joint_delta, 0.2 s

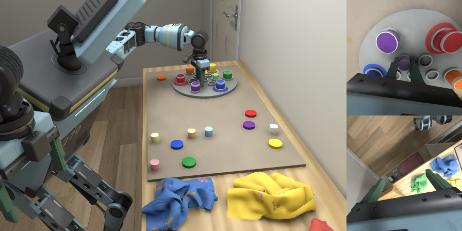R joints 40 119 23 112 130 -104 32, 342 -403 1125, 0 0 -100, 0 100 0, 110. L joints 103 99 -74 98 92 -86 40, 364 615 850, -1 0 -100, -65 76 0, 29. Torso joints 332. Base. Camera 700 -668 1484, -30 79 -53, 95 32 -6

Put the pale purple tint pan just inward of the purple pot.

L499500499500500502500471 B500500500
